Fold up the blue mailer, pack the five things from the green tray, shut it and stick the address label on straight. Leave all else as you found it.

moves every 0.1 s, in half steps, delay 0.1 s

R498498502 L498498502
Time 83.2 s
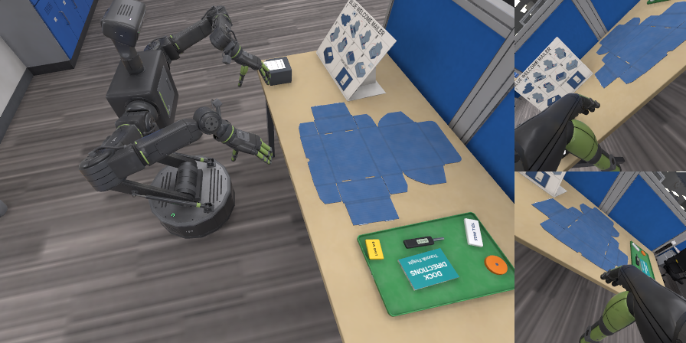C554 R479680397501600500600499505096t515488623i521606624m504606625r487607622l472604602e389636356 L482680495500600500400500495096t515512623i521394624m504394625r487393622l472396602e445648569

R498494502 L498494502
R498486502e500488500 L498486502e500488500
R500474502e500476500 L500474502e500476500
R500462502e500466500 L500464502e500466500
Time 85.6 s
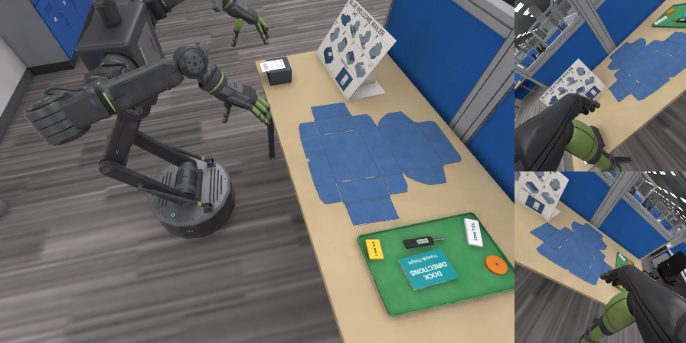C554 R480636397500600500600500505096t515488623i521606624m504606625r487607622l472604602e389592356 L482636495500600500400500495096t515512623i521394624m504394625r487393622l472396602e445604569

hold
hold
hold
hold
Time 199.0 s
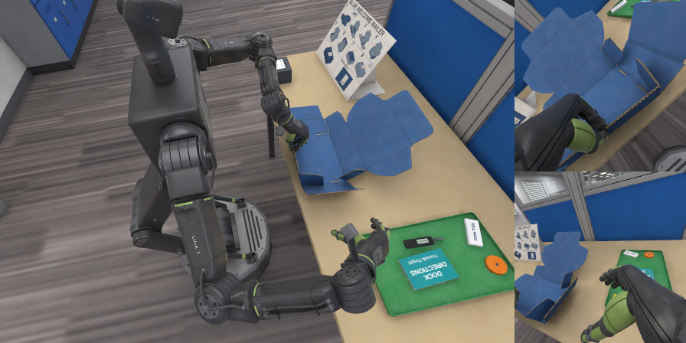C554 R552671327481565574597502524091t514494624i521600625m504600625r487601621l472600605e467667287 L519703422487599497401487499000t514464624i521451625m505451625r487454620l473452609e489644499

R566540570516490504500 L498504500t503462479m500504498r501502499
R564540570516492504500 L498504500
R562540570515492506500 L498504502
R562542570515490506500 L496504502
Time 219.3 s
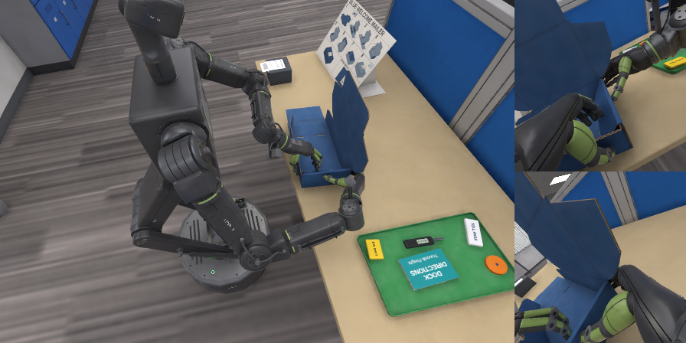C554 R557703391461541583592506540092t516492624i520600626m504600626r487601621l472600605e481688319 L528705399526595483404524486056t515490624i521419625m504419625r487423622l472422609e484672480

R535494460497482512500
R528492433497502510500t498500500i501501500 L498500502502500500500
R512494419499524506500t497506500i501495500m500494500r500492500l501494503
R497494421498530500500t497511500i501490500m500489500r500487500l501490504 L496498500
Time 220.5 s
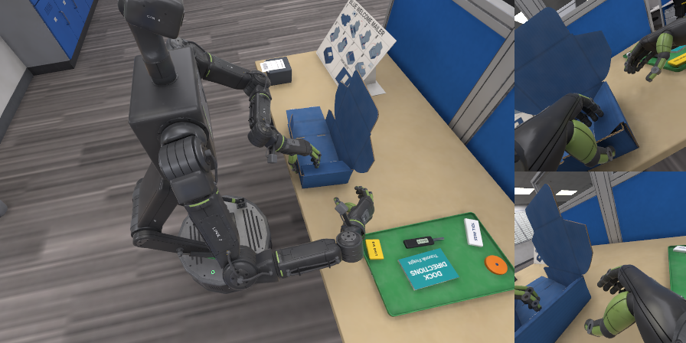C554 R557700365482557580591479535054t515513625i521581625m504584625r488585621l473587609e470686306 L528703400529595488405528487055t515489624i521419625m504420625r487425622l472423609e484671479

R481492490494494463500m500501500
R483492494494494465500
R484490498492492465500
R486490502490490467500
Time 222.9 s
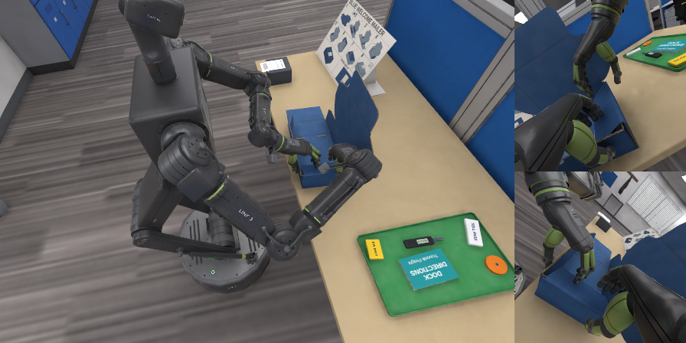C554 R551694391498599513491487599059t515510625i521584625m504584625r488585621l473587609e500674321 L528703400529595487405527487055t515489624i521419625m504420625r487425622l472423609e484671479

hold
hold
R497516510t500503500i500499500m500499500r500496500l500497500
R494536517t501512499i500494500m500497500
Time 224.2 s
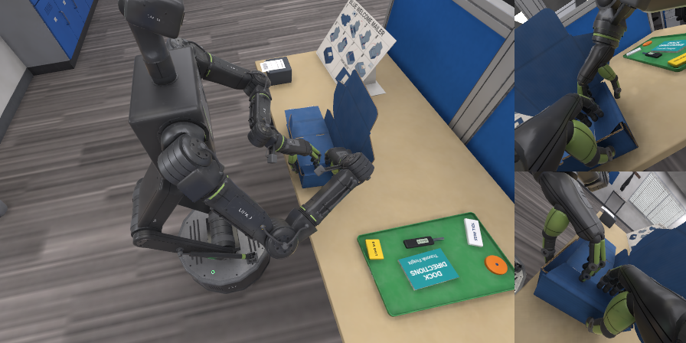C554 R550704395499599513491487599053t515512624i521581625m504581625r488581621l473584609e498678324 L528703400529595488405528487054t515489624i521420625m504420625r487425622l472423609e484671479

R500504500496500500500t501506500i500497500m500498500
R500508498492500499500t500504500i500496500m500496500r500497500l500496500
R498510498492500499500t500506500i500497500m500498500r500494500l500495500
R498512496t500505500i500497500 Lt500501500i500496500m500497500r500491500l500491500
R498512496496500498500t500507499i500496499m500497499r500494500l500495500
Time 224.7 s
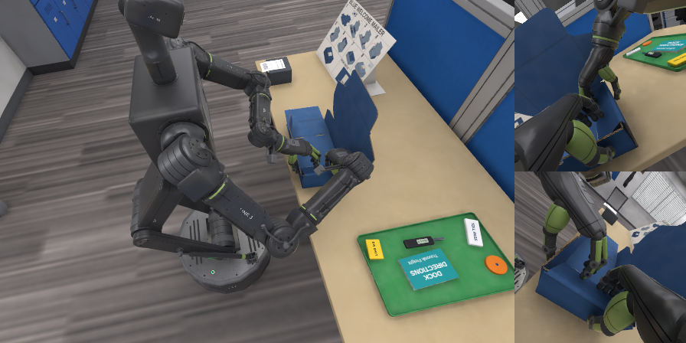C554 R550706395499600509491491599045t515517624i521578625m504579625r488577621l473578609e498678324 L528703400529595488405527487053t515489624i521421625m504420625r487425622l472423609e484671479

R498512496496500498500i500495500r500496500l500496500
R498510496496500500500t500504499m500496500r500496500l500496500
R499510494494500501500t500503500i500496500r500499500l500497500
R499510494t500503500i500496500m500497501l500497500
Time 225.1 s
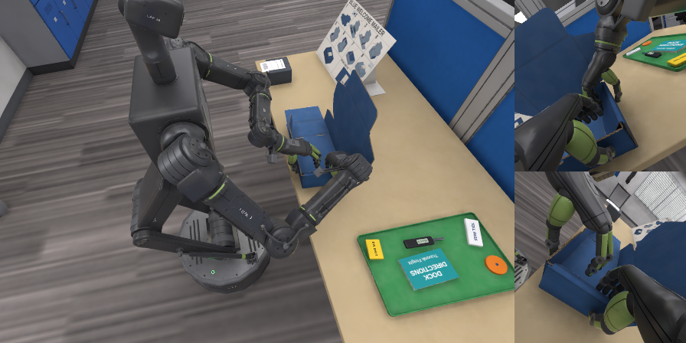C554 R550709394500600506491494599036t515523623i521574625m504575625r488572621l473574609e498678324 L528703400529595488405527487058t515490624i521417625m504417625r487416622l472415609e484671479

R499508494496502500500t500503500m500497500r500499500l500497500
R497508494t500503500i500496500m500497500r500499500l500497500
R497506494496500500500t500503500i500496500m500497500l500497500
Rt500505499i500495499m500497499
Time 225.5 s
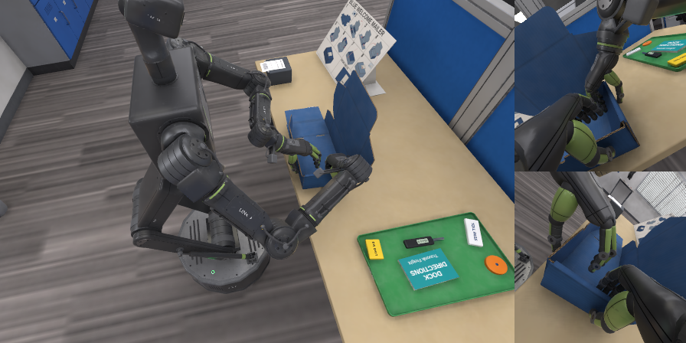C554 R550710392500600504492496600030t515526624i521571625m504572625r488571621l473570609e498678323 L528703400529595488405527487058t515490624i521417625m504417625r487416622l472415609e484671479

R498500500t500506499i500495499m500496499l500498500
R498498502t500507499i500494499r500499500l500498500
Rt501507498m500497500
R498498500t501509498i500494499m500497500l500498500
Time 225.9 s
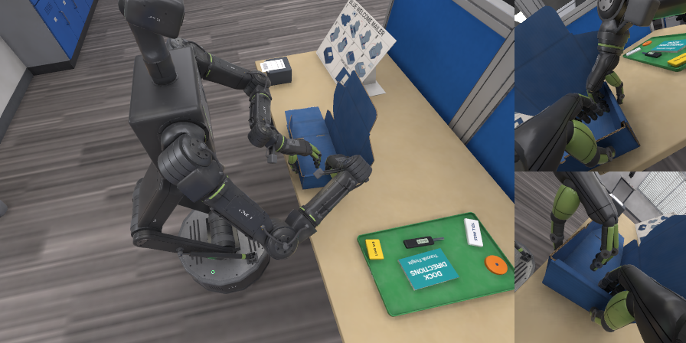C554 R550711392499600503492497600024t515529623i521568625m504569624r488571621l473567609e498678323 L528703400529595488405527487058t515490624i521417625m504417625r487416622l472415609e484671479

R498500500t501510498i499493499m500496500r500499500l500498500
R498500498t501510497i499493498m500496499
R498502498498500500500t500510497i499492498m500495499r500499500l500498500
R498502496496500500500t501511497i500491498m500495499r500499500l500498500
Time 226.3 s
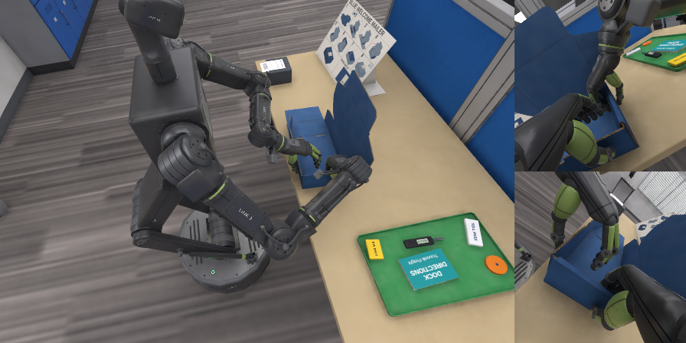C554 R550711391500600503491497600019t516533623i521566625m504567625r488570621l473565609e498678323 L528703400529595488405527487058t515490624i521417625m504417625r487416622l472415609e484671479

R498502496t501511497i500490498m500494499r500498500
R499504494496500500500t501513496i500489497m500494498
R499504494r500498500
R499504494
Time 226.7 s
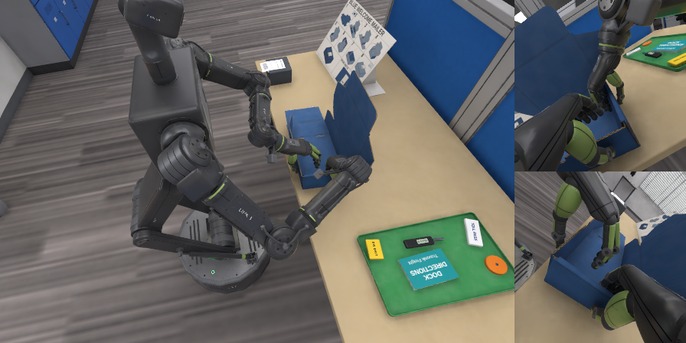C554 R550711390500600501491499600018t515533623i521566625m504566625r488568621l473564609e498677322 L528703400529595488405527487058t515490624i521417625m504417625r487416622l472415609e484671479

hold
Rr500498500
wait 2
R498502500t502521492i500486496m500493498r500497499
R498500500t502522492i500485496
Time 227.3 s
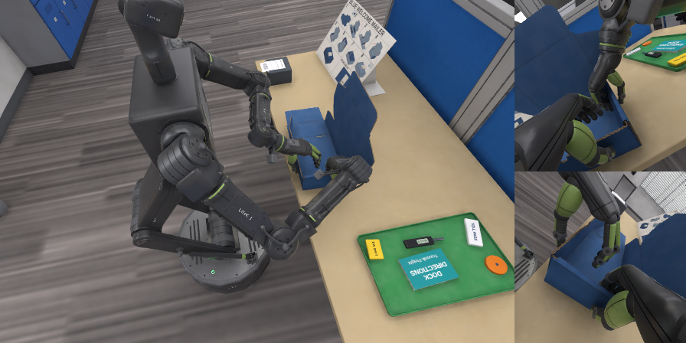C554 R550711390500600501491499600018t515533623i521566625m504566625r488566621l473564609e498677322 L528703400529595488405527487058t515490624i521417625m504417625r487416622l472415609e484671479

Rt502523491i499484495m501492497l500499500
R498498500t502524490i499484495m501491497
Rt503526489i499483494m501490497l500498500
R498498500
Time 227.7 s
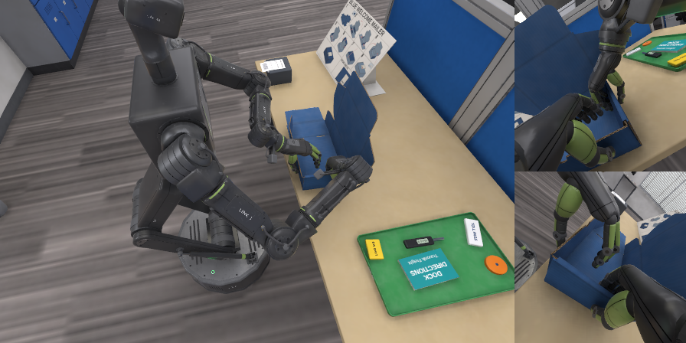C554 R550711390500600500491500600016t515534623i521565625m504565625r488565621l473563609e498677322 L528703400529595488405527487058t515490624i521417625m504417625r487416622l472415609e484671479

Rt503527488i499482494r500497499
Rt503528488i499482494m500490497l500499500
Rt503529487i499482494
Rt503530486i499481493m500490496r500498500l500498500
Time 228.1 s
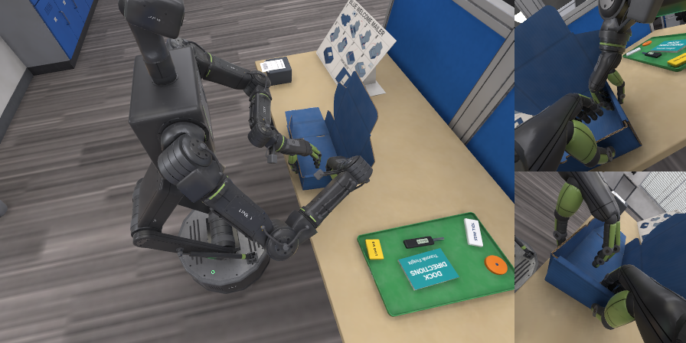C554 R550711390500600500491500600011t516536622i521562625m505563625r488563620l473561609e498677322 L528703399529595488405527487058t515490624i521417625m504417625r487416622l472415609e484671479

hold
Rt503525487i500481492m500490496r500498500l500497500
hold
hold
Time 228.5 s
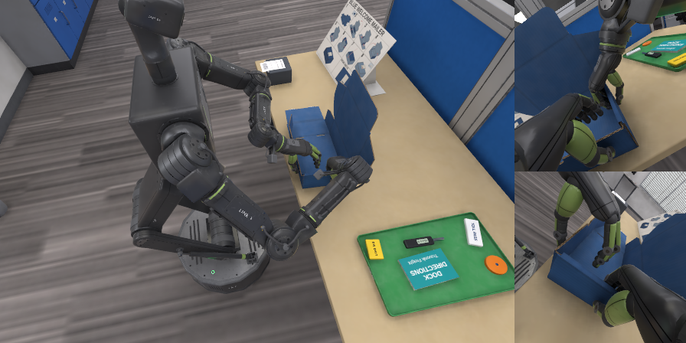C554 R550711390500600500491500600003t516541621i521559624m504560624r488561620l473560609e498677322 L528703400529595488405527487058t515490624i521417625m504417625r487416622l472415609e484671479

R498494502t503527486r500498500l500498499
R498492502
hold
R500494500r500497499
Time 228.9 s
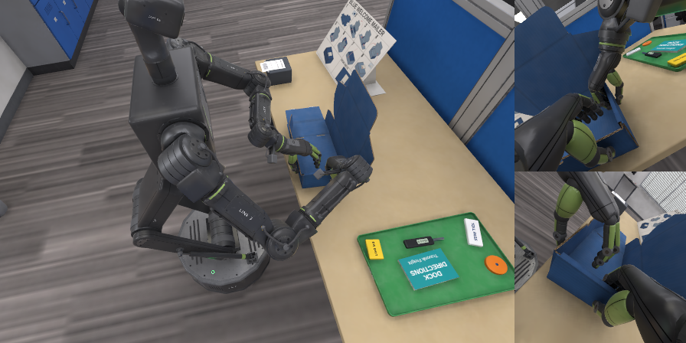C554 R550711390500600500491500600003t516541622i523559624m504560624r487560621l473559609e498677322 L528703400529595488405527487058t515490624i521417625m504417625r487416622l472415609e484671479

hold
R498494502
hold
hold
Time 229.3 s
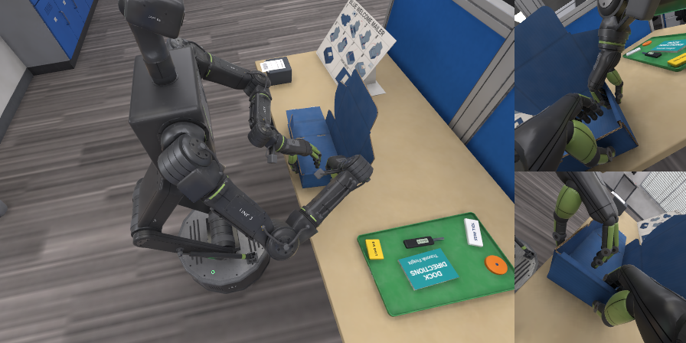C554 R550710390500600500491500600003t516541622i523559624m504559624r487560620l473559609e498677322 L528703400529595488405527487058t515490624i521417625m504417625r487416622l472415609e484671479

hold
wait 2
L487460510
L478430515500502500500t500501500i500499500m500499500r500499500l500499500
Rt502526487m500491497r501497499l501498500 L479446504506510497500
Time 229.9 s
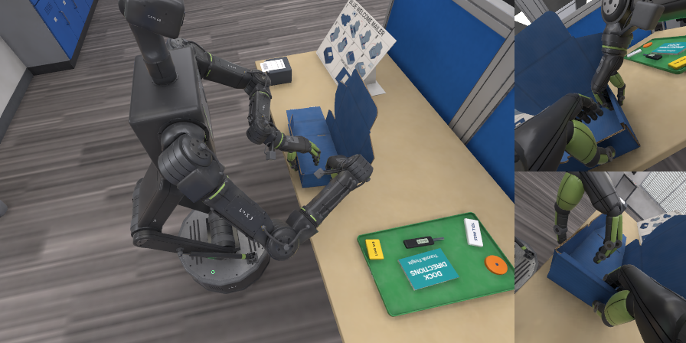C554 R550710390500600500491500600003t516541622i523559624m504559624r487560620l473559609e498677322 L526696401529595487405527487058t515490624i521417625m504417625r487416622l472414609e485670480

L486478484513520493500e519478494
L489498471515526494500e518480488
L494508467515526494500e514484488
L495512471513522493500e509490489
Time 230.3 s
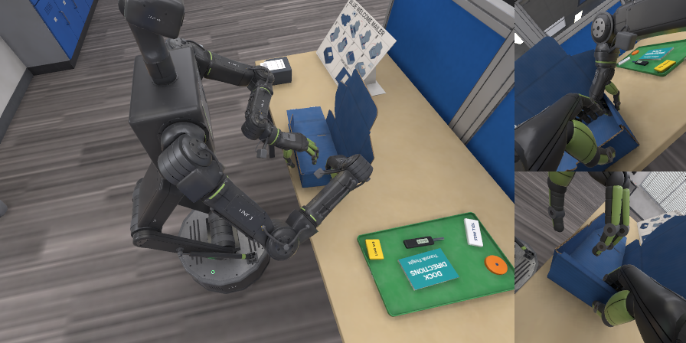C554 R550710390500600500491500600003t516540622i522559624m504559625r488559620l473559609e498677322 L524694396532595492406532507059t515491624i521416625m504416625r487416622l472414609e489666478

L495516477511518493500e507494491
R498504502 L493520489504510497500
R498508502 L496524498500504498500
R498510502 L498526502
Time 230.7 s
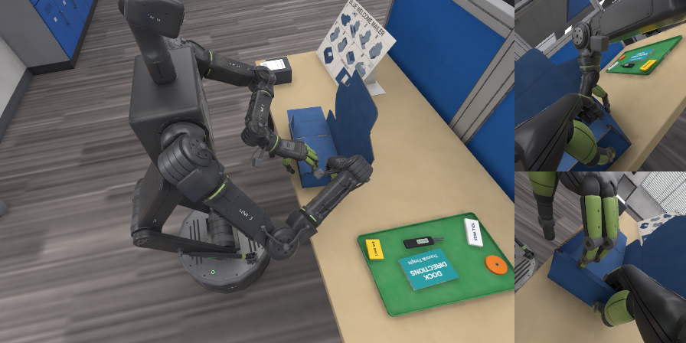C554 R550711390500600500491500600003t516540622i522559624m504559625r488559620l473559609e498677322 L523699393534594494408534517059t515491624i521416625m504416625r487416622l472414609e489666477

R498508502 L498524502500500500500
R498508500 L498520504
hold
Li500505501
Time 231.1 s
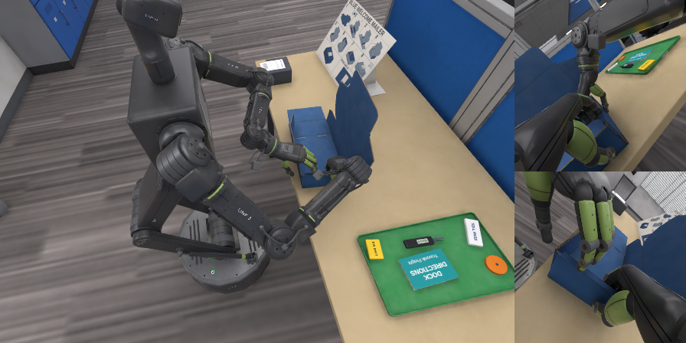C554 R550711390500600501491500600003t516540622i522559624m504559625r488559620l473558609e498677322 L523700392536593493409537517062t515491624i521412625m504416625r487416622l472414609e488667477

Li500506501
Li500507501
Li500508500
R500500500500500500500
Li500509500
Li500509501
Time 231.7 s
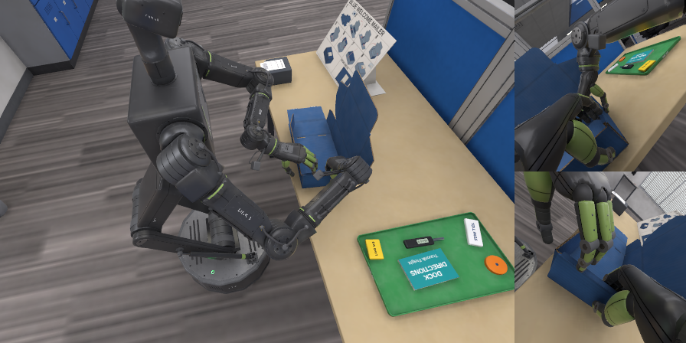C554 R550711390500600501491499600003t516540622i523559624m504559625r488559620l473558609e498677322 L523700392537593493409538517061t515491624i521413625m504416625r487416622l472414609e488667477

R500500502 L499516506i500510501
R500498502
Li500510500
Li500511500
hold
Rt501524488i497482493r500497499l501498499 Li500512500
Rt500512495i498492497m501496498r500498499l500499500
Rt500499500i501500500m500501500r500501500l500501500 L499518506
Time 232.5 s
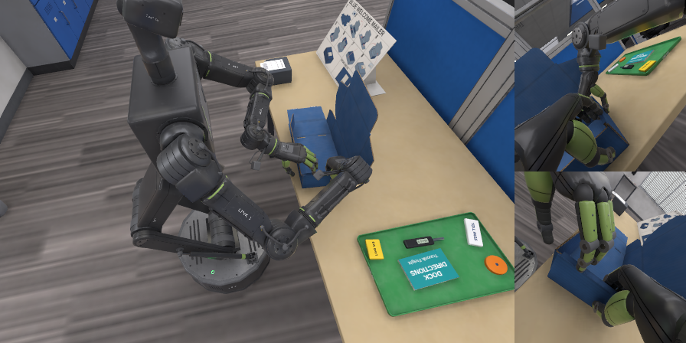C554 R550711390500600501491499600004t516540622i520559624m504559625r488559620l473558609e498677322 L523700392537593493409538517061t515491624i521414625m504416625r487416622l472414609e488667477

R500502500t501500500m500501500 L499520506i499513500
R500506500m499500500
R498506500m500499500
Rt499496501i498501500m500501500r500497501l499499500 L499522506i500513500
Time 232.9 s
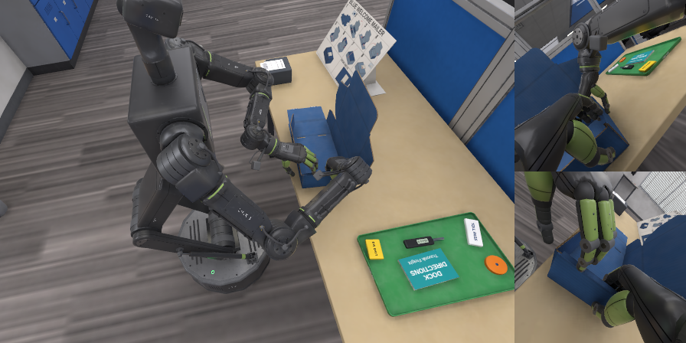C554 R550712390500600501491499600007t516538622i523560625m503560625r488560620l473559609e498677322 L523700392537592492409538517060t515491624i521414625m504416625r487416622l472414609e488667477

Rt499501500i498499500m501500500r500496501
Rt500506499i498497499m501498499 Li500514499
Rt501511497i499494498m500497499r500500499l500504500
Rr500498499l501500500
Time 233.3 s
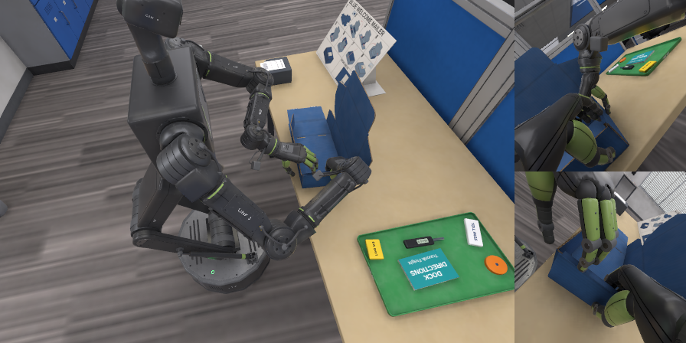C554 R550712390500600501491499600006t516538623i520559624m504560625r488559622l472559609e497678322 L524700392538592492409538517060t515491624i521414625m504416625r487416622l472414609e488667477

Rt500507498i500496499l500499500 L497522506
Rt500505498i500497499r500499500 Li499514500
Rt500503499i500497500r500499500 Li499515500
Rt500502500i500498500m500499500
Rt500501500i500499500
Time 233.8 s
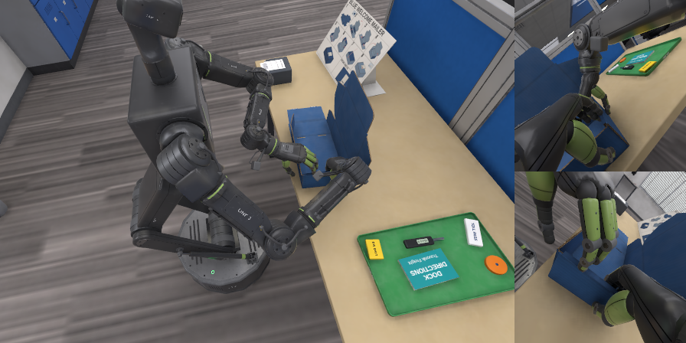C554 R550712390500600501491499600006t515538623i520560625m504560625r487559622l472558609e497678322 L524700392538592492409538517060t515491624i521414625m504416625r487416622l472414609e488667477

Rt500501500 L494498517
Rt500499500i501500500r500499500 L488462537i500516499
Rm501500500 L484440552499498508500e503470545
Rt499498500i500501500 L484436563495496507500i500496500e497468558
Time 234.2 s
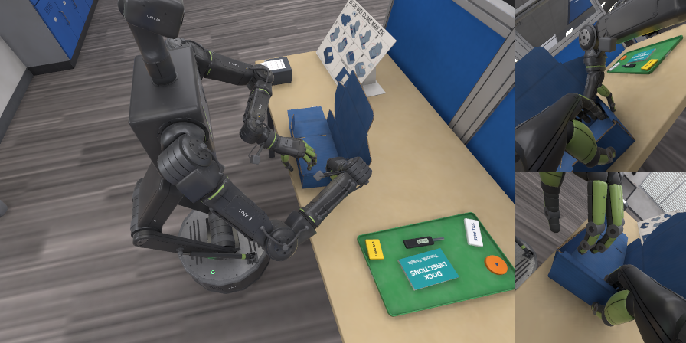C554 R550712390500600501491499600008t515537624i521560625m504560625r487559622l472558609e497678322 L522694399534594493408535516053t515491624i521429625m504416625r487416622l472414609e488664483

R496496502t500504499i500498499m500499500r500498499 L494454568488492513500i500488501e482478568
R498494502t501512496i499494498m500497499l500499500 L506476567480488518500i500488500e467488575
R507494505498498500500t502517494i499491497m500495498r500497499 L514488566474486519500i500493500e456490577
R521496511498492500500 L516492566474486519500i500497500e452488577
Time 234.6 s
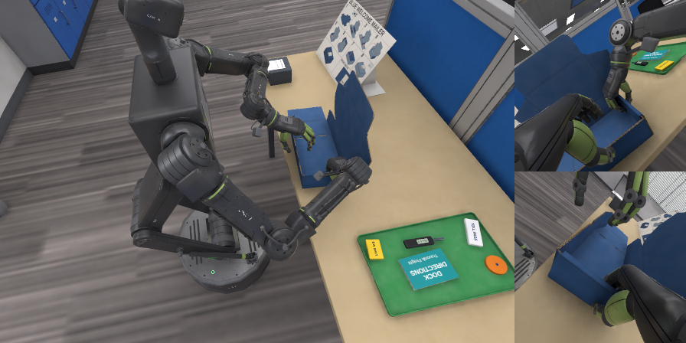C554 R551712390500600500491500600005t515538623i521559624m504559625r487558621l472558609e498677323 L522687413524595482403525505059t515491624i521417625m504416625r487416622l472414609e482661499

R528496515500488500500l500499500 L516492568474486519500
R528496515500486500500i500492497 L516492568474486519500
R528496515500486500500t501515494m500496498r501497499 L516492566474486519500
R531496514500488500500l500499500 L514492566474486519500
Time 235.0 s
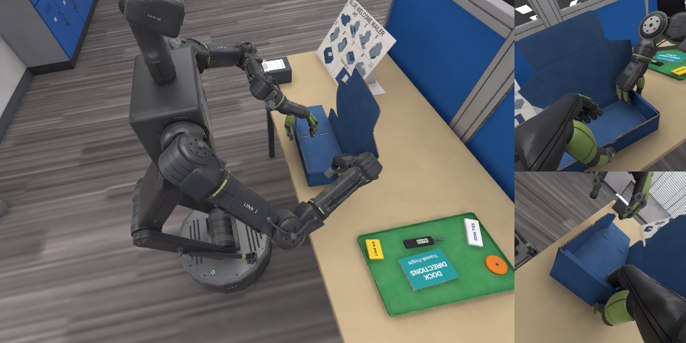C554 R558712393500600500481500598004t516539623i521559624m504558625r487557621l472557609e504674330 L526686427513593465401510491059t515491624i521416625m504416625r487416622l472414609e470657513

R521496509500492498500i500491497 L514494566474486519500
R507496505500496498500 L516494566474484519500
L516494564476484519500e455472539
R498498500 L514494564476486519500e457470535
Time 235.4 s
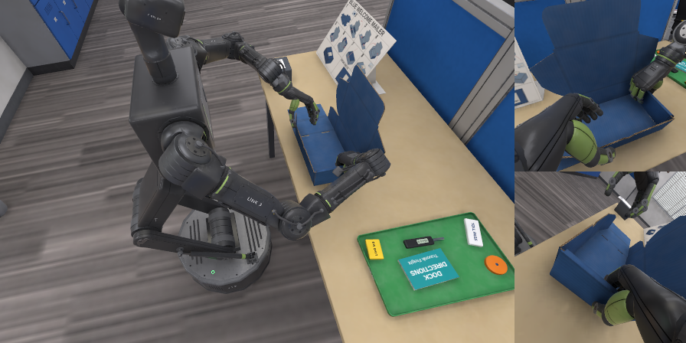C554 R561712395500600500477500597004t516539623i521559625m504558624r488557621l472556609e507672333 L529685441505585448402493479059t515491624i521416625m504416625r487416622l472414609e459652523

L514498568474488519500
L513504574474490517500
L512512582476496517500
L511522592478504515500
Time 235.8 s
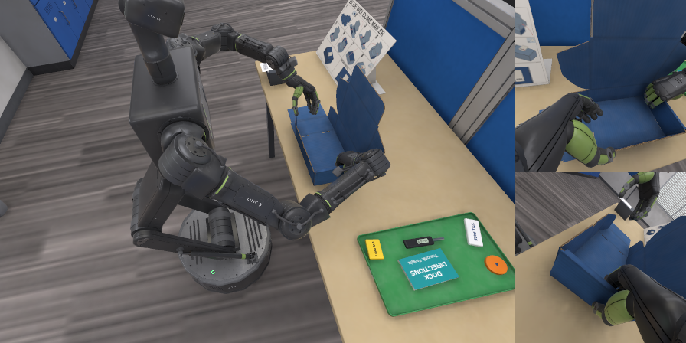C554 R561712395500600500477500597004t516539623i521559625m504558624r488557621l472556609e507672333 L532685457497574432406475476059t515491624i521416625m504416625r487416622l472414609e448647530

L513528596478506514500
L513532596476506513500
L526538584478508514500
L547548564483512510500
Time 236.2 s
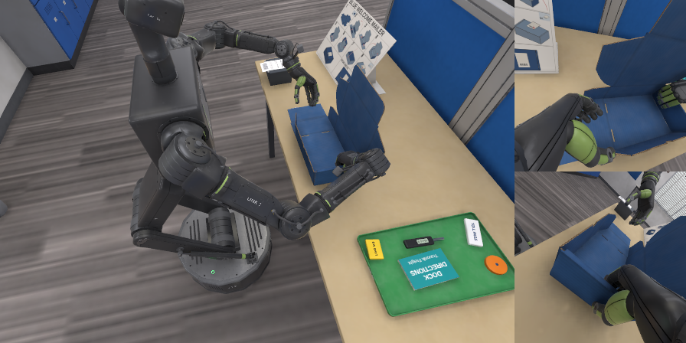C554 R560712395500600500477500597004t516539623i521559625m504558624r488557621l472556609e507672333 L536692477487560421409462486059t515491624i521416625m504416625r487416622l472414609e445648530

L542540535487510507500
L519518512
hold
hold
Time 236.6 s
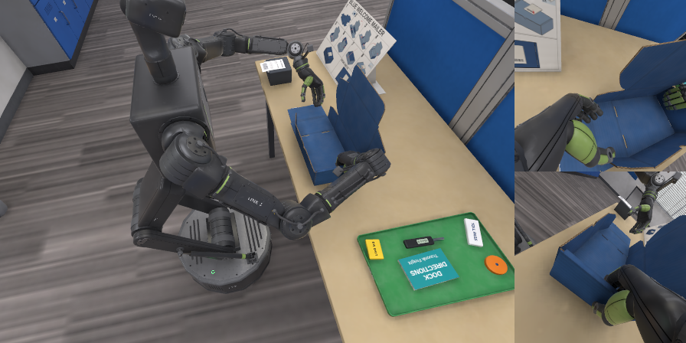C554 R561712395500600500477500597004t516539623i521559625m504558624r488557621l472556609e507672333 L542698482481555419410458493059t515491624i521416625m504416625r487416622l472414609e452653526

hold
hold
R500498498 L500498496
R502500496 L501498494
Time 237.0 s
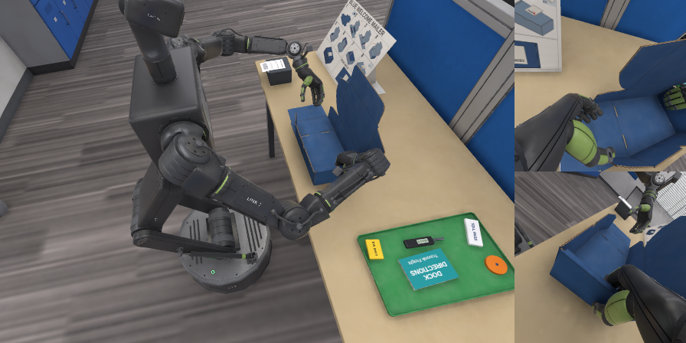C554 R561712395500600500477500597004t516539623i521559625m504558624r488557621l472556609e507672333 L542698482481555419409458492059t515491624i521416625m504416625r487416622l472414609e452653526

R501500494
R498498496
L496496498
hold
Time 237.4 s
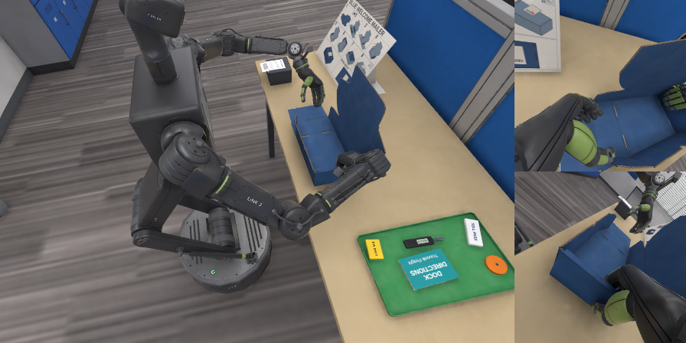C554 R561712394500600500477500597004t516539623i521559625m504558624r488557621l472556609e507672333 L542698481481555419409458492059t515491624i521416625m504416625r487416622l472414609e452653526

B499500500
B491500499
L498498498 B476500498
R492494497 B461500497
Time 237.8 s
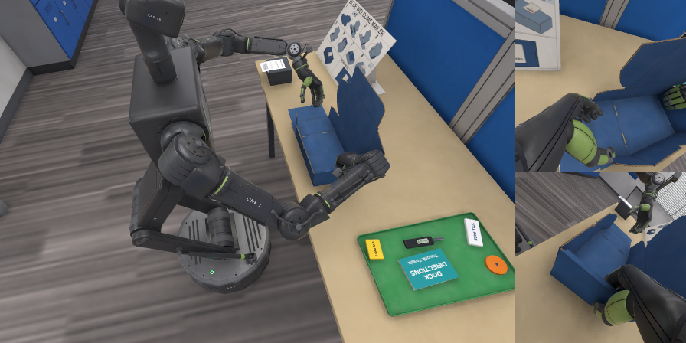C554 R558713393500600500477500597004t516539623i521559625m504558624r488557621l472556609e502672332 L539698480481555419410458493059t515491624i521416625m504416625r487416622l472414609e448653525

B452501496
Rt499515494m500497499 B451501496
B457500497
B470500498
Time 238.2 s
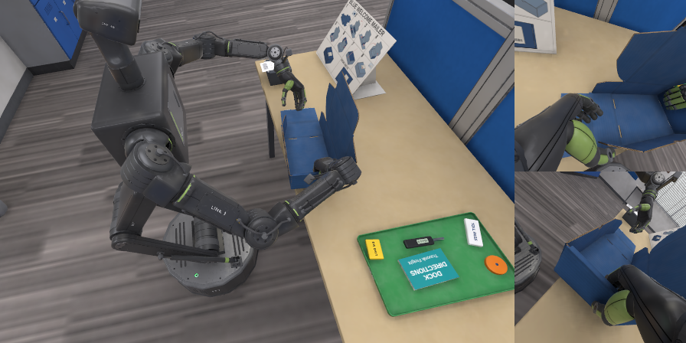C554 R535711387501600500478500598004t516539623i521559625m504558624r488555621l472556609e481672327 L517697475481556419409459493059t515491624i521416625m504416625r487416622l472414609e429653521

B487500499
hold
hold
hold
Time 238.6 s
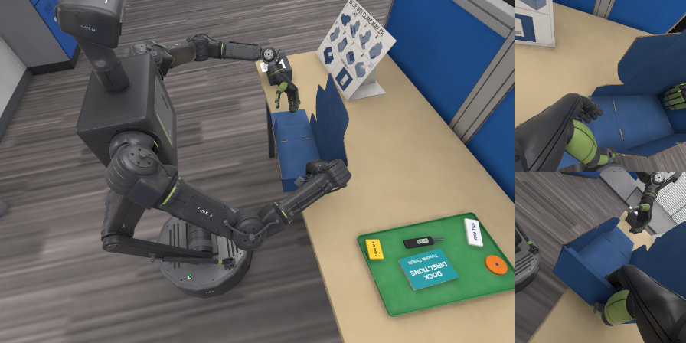C554 R534712387500600500478500598004t516539623i521559625m504558624r488556621l472556609e479672327 L516698474480555419409458494059t515491624i521416625m504416625r487416622l472414609e427653520

hold
Rt498514494
hold
hold
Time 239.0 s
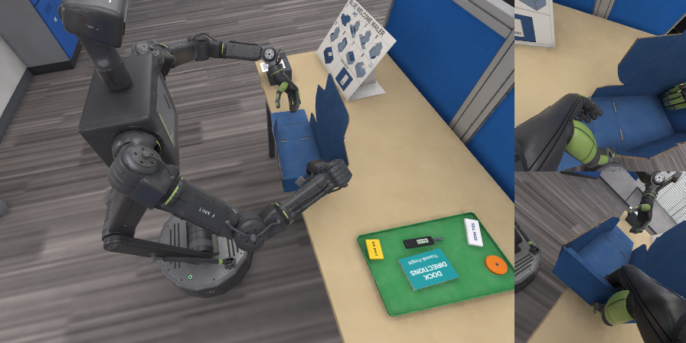C554 R533712387500600500478500598004t516539623i521559625m504558624r488556621l472556609e478672326 L515697474480555419409458494059t515491624i521416625m504416625r487416622l472414609e426653520

hold
hold
R500498500500494500500
R504496500500486500500
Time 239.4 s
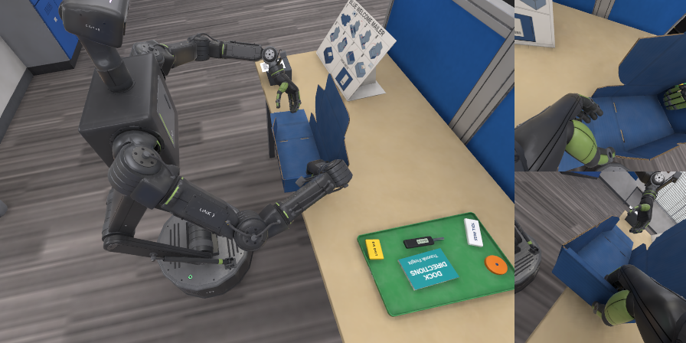C554 R533712387500600500477500597004t515539623i521559625m504558624r488556621l472556609e479671327 L515698474480555419409458494059t515491624i521416625m504416625r487416622l472414609e426653520

R506496503500484500500
R506498503500486500500
R502498500500490500500
hold
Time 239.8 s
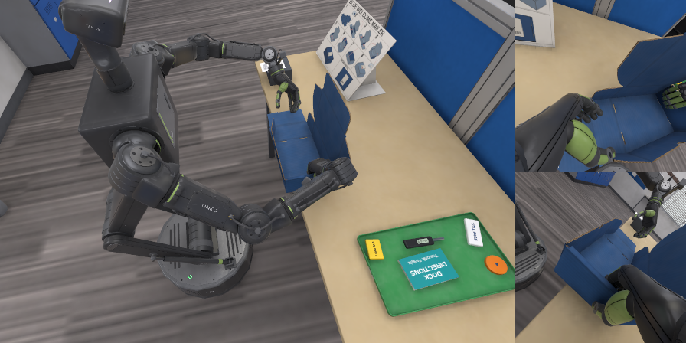C554 R535712388500600500467500594004t515539623i521559625m504558624r488556621l472556609e481669331 L515698474480555419409458494059t515491624i521416625m504416625r487416622l472414609e426653520

hold
R498498498
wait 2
Rt498511496i500492497m500498499
Rt499504499i500497499m500499500
Rt500499500i500501500m500501500r500501500l500501500
Rt500497500i500503500m500503500r500504500l500504500
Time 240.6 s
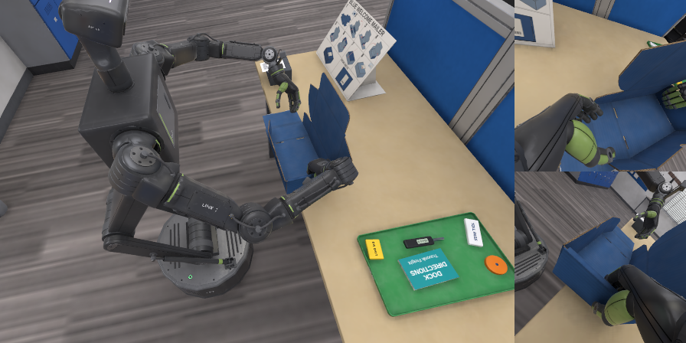C554 R535712388500600500467500594006t516538623i521560625m504558625r488556621l472556609e482669331 L515698474480555419409458494059t515491624i521416625m504416625r487416622l472414609e426653520

Rt500495500i500505500m500505500r500505500l500506500
Rt499483500i500516500m500514500r500512500l499517500
Rt500484501i500513501m500513501r500511501l498516500
Rt500488501i500508501r500512501l500513500
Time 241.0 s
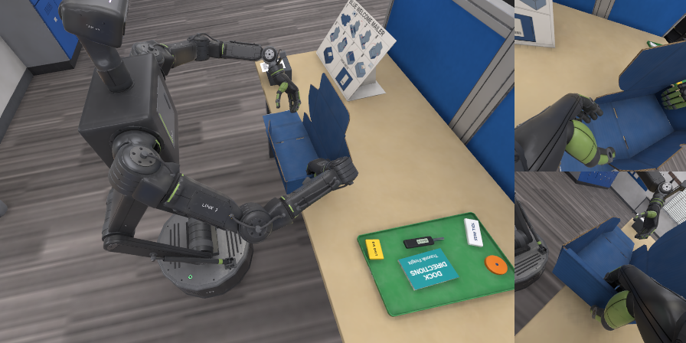C554 R535712388500600500467500594032t515524624i521573625m504570625r488567621l471571609e482669331 L515698474480555419409458494059t515491624i521416625m504416625r487416622l472414609e426653520

Ri500501500r500508501
hold
Rm500501500
hold
hold
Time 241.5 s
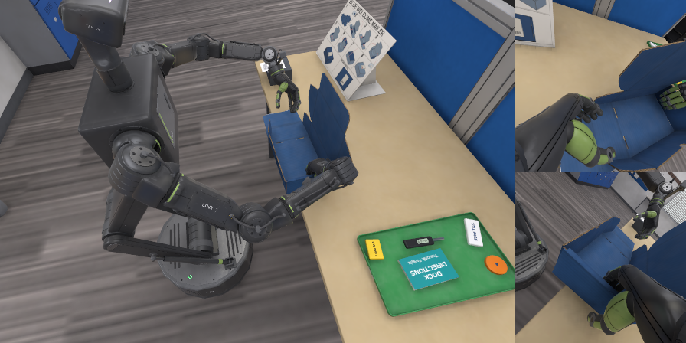C554 R535712388500600500467500594039t515519624i521574625m504574625r488575622l472577609e482669331 L515698474480555419409458494059t515491624i521416625m504416625r487416622l472414609e426653520

hold
R494452499t500494500i500506500m500506500r500506500l500506500
R490410503500502498500t500490500i500510500m500510500r500510500l500510500
R486404512500506496500
R481422524502510496500
